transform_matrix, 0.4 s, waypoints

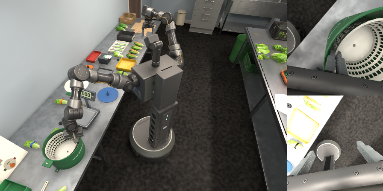R 565 -284 362, 0 0 -100, 0 -100 0, 110. L -80 741 129, 1 7 -100, 29 95 7, 5. Base. Camera -758 670 1146, 56 -39 -73, -55 -83 2
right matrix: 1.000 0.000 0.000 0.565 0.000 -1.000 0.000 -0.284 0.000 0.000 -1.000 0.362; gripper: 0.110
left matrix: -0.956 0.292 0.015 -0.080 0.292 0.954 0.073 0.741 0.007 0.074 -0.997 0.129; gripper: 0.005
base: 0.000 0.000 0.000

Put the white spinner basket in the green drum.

left matrix: -0.956 0.292 0.013 -0.080 0.292 0.954 0.072 0.743 0.008 0.073 -0.997 0.129; gripper: 0.020
